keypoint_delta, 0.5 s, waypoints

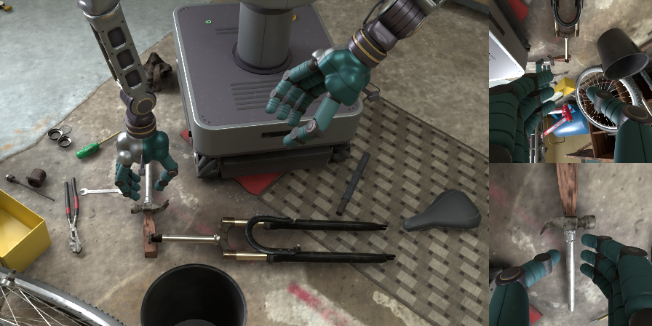R -213 1337 1026, 1 100 -7, -100 0 -10, 43, tips 0 -37 232, 37 34 234, 0 35 234, -37 35 234. L 169 900 888, -56 81 -14, 9 -11 -99, 70, tips 0 50 232, 37 -48 235, 0 -48 235, -37 -47 234. Camera 1402, 5 76 65, 100 -7 0

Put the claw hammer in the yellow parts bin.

R500513500504500501495500500t500499500i500501500m500501500r500501500 L500500500500500496499500504t500500500i500500500m500500500r500500500
